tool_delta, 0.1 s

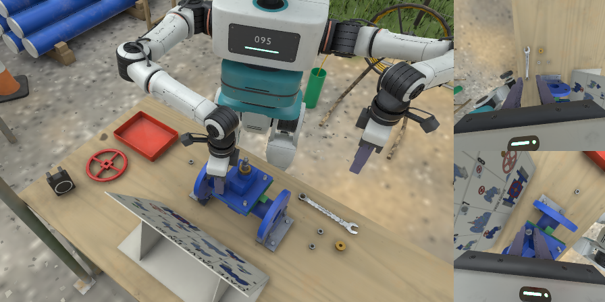R 3 795 514, 0 100 0, 19 0 98, 22. L 351 659 502, 0 100 0, -49 0 -87, 36. Base. Camera 962, 2 78 63, 100 -3 0

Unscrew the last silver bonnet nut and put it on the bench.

R500500500500500500478 L500500500 B500500500
